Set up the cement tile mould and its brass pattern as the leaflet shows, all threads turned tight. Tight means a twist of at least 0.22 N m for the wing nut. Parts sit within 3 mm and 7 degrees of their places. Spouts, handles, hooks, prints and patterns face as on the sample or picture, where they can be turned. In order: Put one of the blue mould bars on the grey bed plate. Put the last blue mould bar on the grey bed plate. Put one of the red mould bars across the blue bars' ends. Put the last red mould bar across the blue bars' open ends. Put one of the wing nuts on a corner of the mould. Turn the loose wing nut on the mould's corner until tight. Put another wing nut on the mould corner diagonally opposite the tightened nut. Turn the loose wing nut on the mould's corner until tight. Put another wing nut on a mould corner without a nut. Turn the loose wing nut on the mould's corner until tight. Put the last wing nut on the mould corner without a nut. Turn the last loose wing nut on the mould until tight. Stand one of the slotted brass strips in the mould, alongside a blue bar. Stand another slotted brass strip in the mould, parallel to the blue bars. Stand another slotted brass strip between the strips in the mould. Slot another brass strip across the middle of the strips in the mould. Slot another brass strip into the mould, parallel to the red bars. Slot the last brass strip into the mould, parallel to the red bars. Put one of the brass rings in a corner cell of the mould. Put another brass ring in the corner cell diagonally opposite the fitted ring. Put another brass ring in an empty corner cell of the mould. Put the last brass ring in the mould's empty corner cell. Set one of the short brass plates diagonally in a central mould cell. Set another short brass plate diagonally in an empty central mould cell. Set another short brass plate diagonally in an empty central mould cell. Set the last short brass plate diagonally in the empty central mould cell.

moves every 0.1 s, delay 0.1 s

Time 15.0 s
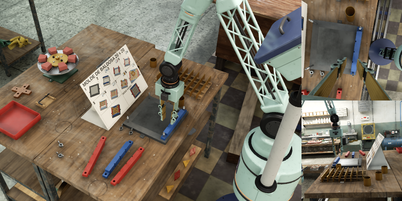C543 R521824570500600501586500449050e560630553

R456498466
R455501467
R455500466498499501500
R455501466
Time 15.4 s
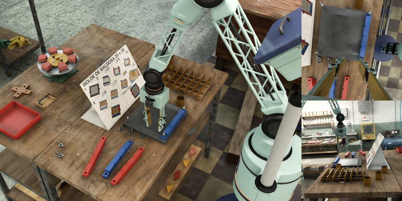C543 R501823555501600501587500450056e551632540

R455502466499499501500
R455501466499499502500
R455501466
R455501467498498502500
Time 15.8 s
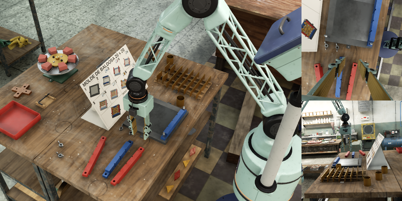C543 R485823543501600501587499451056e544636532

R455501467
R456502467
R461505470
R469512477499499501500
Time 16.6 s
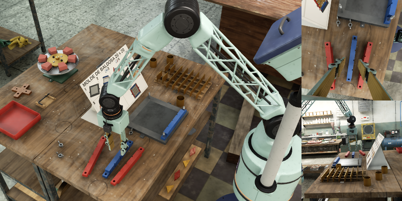C543 R460829524502600500588499453056e527649520

hold
hold
hold
hold
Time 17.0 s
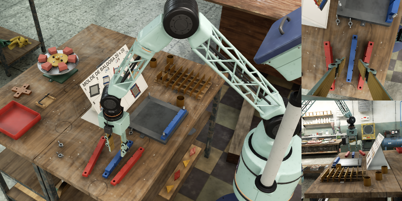C543 R460830524501600500589499454056e527649520

R500508500
R499516500
R499524500
R500525500500500501500
R500522499
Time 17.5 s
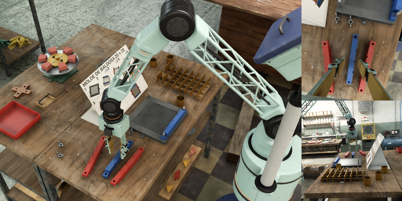C543 R460836524501600500589499453056e523652521

R500516499
R500508500
hold
R501499500
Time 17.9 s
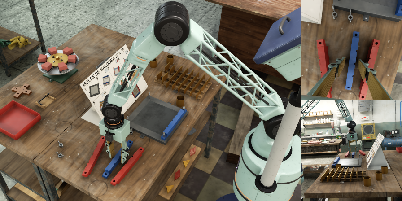C543 R460843524500600500589500453056e519657521

R501500499500500500460
R500500500500500500460
R499500500500500500460
R500500500500500500460
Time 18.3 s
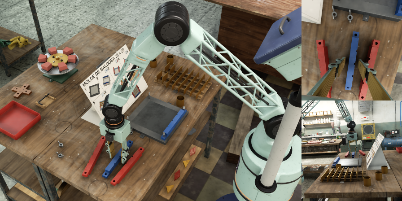C543 R460843524500600500589500453054e519656521

R500500500500500500469
hold
hold
hold
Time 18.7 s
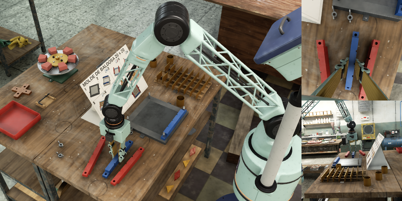C543 R460843524500600500588500453025e519656521

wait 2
R500490501
R500479502
R502462508
R504449516
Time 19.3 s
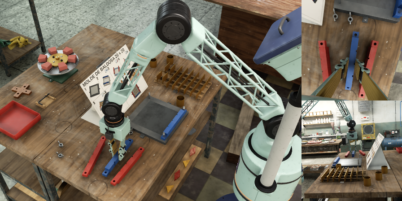C543 R460836525500600500589500454024e524652521

R509451530500501500500
R512462542
R514479552
R516488555500501499500
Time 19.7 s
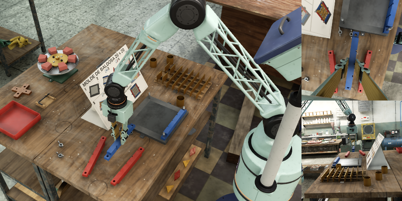C543 R464822537499600499588500453024e533644527

R516494556
R516496556501502500500
R515496556
R516496557
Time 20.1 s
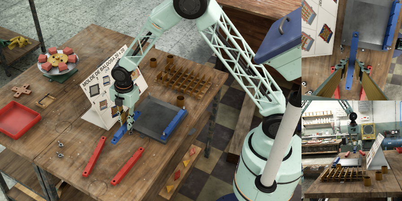C543 R471821563499600498587500451024e539642545

R516496557502501499500
R516496557
R515496556502501500500
R516496556
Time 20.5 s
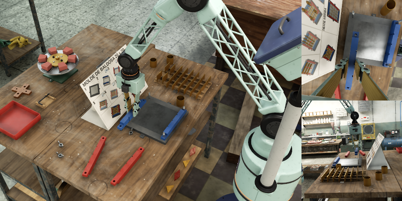C543 R477821587500600498587499450024e543643558

R515497552501502500500
R513497546
R509501532
R505504518
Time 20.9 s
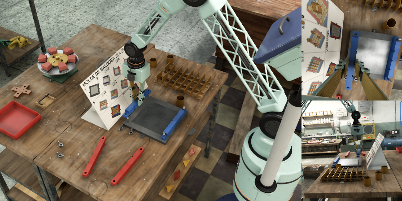C543 R483822605499600497586499449024e546645570

R502503507
R500499502
R500497500501500500500
hold
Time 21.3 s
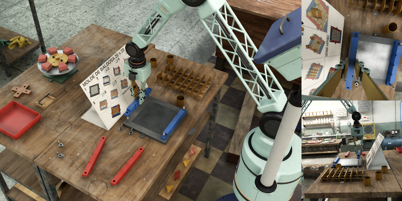C543 R483824607500600500586500449024e545646570

hold
hold
R501498500
R501500500
R501503499
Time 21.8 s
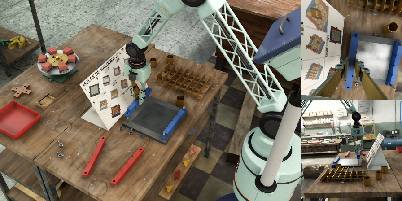C543 R483824607500600500586500449024e545646570

R500505499
R500506500
R500507500
R500510500
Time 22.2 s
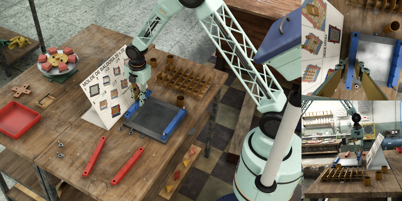C543 R483828607500600500586500449025e543648572

R500512500
R500513500
R500511500
R499509501
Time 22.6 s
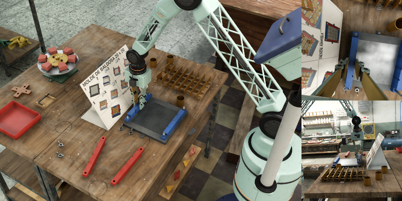C543 R483835607500600500586500449025e540652574

R499506501
R498502501
R498501501
hold
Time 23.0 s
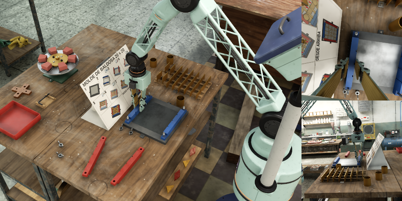C543 R483838607501600499586499449025e538654575

R498499501
hold
hold
R500496500500500500500
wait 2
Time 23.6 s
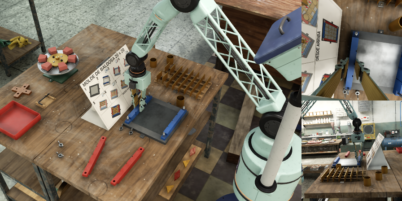C543 R483838607501600499586499449024e538654575

hold
R500500500500500500518
hold
hold
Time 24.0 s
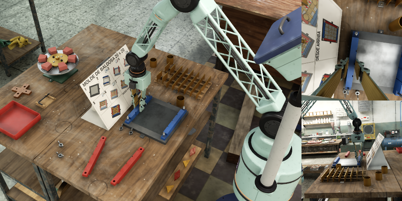C543 R483838607500600499586499449025e538654575

hold
R500501500
hold
R500497500
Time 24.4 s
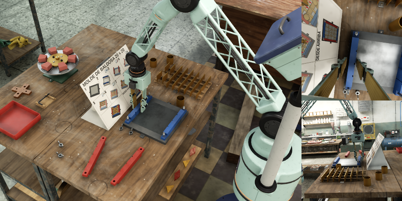C543 R483838607500600499586499449043e538654575

R499489499501500501500
R495479495501499501500
R490469485
R482468474500498499513
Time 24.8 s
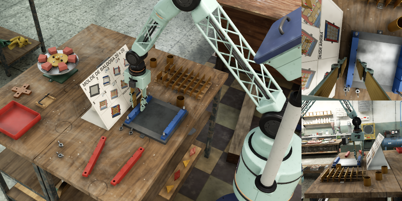C543 R482832606499600500586501449043e541650571

R476475462500496499500
R471486455500495499500
R469494452499495500500
R468498451499496500500
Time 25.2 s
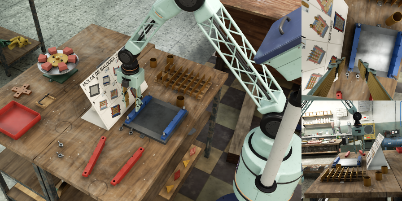C543 R472823590500600501589500454056e538646558

R469500451499496500500
R468501451499495501500
R468500451499495501500
R469501451498495501500
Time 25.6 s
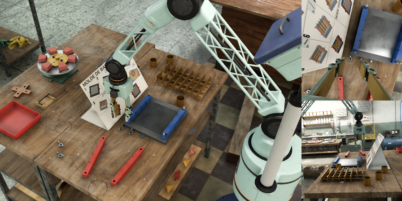C543 R459823570501600501591500460056e531649545

R468501451498496501500
R469500451499496501500
R468500451499495501500
R469501451499495501500
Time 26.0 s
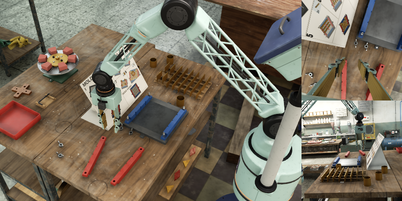C543 R446823550501600501594499465056e524653533

R469501452498495501500
R471503455498496501500
R475509462499497502500
R482515473499498502500
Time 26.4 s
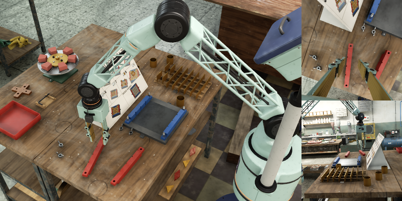C543 R434823531501600501596499471056e518658522

R491517486
R497515496498499501500
R500509500
R500505501
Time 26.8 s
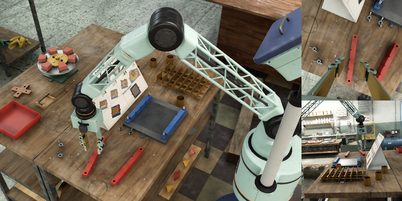C543 R431830525501600500596499473056e514662521

hold
hold
hold
R500507500
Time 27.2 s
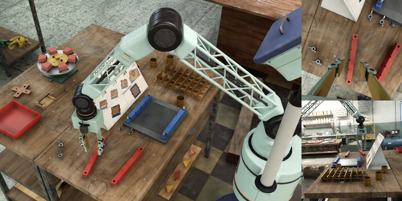C543 R431830525500600500596500473056e514662521

R500515499
R500524499
R500525499
R500522500
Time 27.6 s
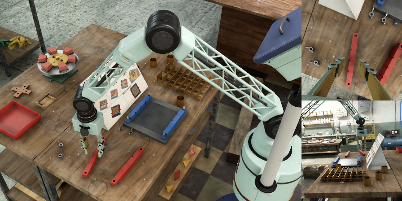C543 R431837525500600499596499473056e510667521

R500516500
R500508500
hold
hold
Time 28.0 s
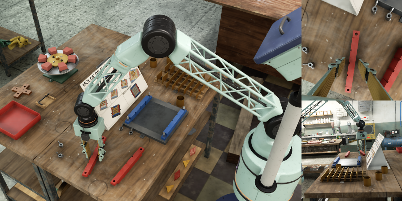C543 R431843525500600499596500473056e508670521

R500499500501500500460
R500500500501500500460
R500500500500500500460
R500500500500500500469
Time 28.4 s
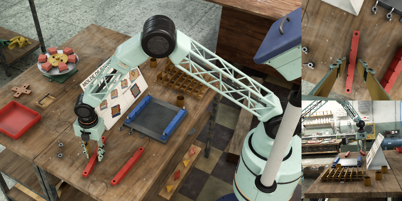C543 R431843525500600500596500473034e508670521

hold
hold
hold
hold
R500490500
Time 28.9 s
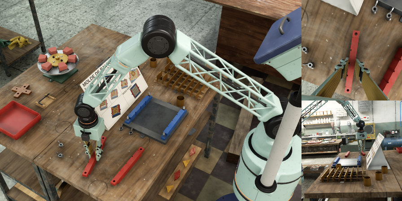C543 R431843525500600500596500473024e508670521

R501478502
R506461506500497501500
R512447513500495501500
R523450523499491500500
